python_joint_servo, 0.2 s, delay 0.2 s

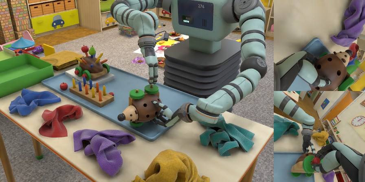R joints 95 21 -68 71 88 -70 46, 585 116 182, -1 -1 -100, 70 72 -1, 17, tips 12 24 105, 20 54 105, 6 54 105. L joints 55 38 -31 50 142 -86 115, 626 156 87, 10 -98 19, -2 19 98, 34, tips 14 -7 104, 14 -69 105, 6 -38 53. Torso joints 192. Base. Camera 1278 658 609, -66 -58 -47, -66 75 -1
right.servo_j([1.662, 0.369, -1.185, 1.240, 1.530, -1.222, 0.800])
right.gripper.move(0.017)
right.move_thumb(0.012, 0.024, 0.105)
right.move_index(0.020, 0.054, 0.105)
right.move_middle(0.006, 0.054, 0.105)
left.servo_j([0.961, 0.661, -0.545, 0.869, 2.486, -1.506, 2.013])
left.gripper.move(0.034)
left.move_thumb(0.014, -0.007, 0.104)
left.move_index(0.014, -0.069, 0.105)
left.move_middle(0.006, -0.038, 0.053)
torso.move(0.192)
base.move(0.000, 0.000, 0.000)

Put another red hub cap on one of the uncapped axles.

right.servo_j([1.641, 0.360, -1.185, 1.223, 1.522, -1.201, 0.780])
right.gripper.move(0.002)
right.move_thumb(0.014, 0.034, 0.102)
right.move_index(0.019, 0.049, 0.104)
right.move_middle(0.005, 0.049, 0.103)
left.servo_j([0.958, 0.661, -0.543, 0.872, 2.483, -1.501, 2.006])
left.gripper.move(0.018)
left.move_thumb(0.013, -0.036, 0.098)
left.move_index(0.016, -0.045, 0.102)
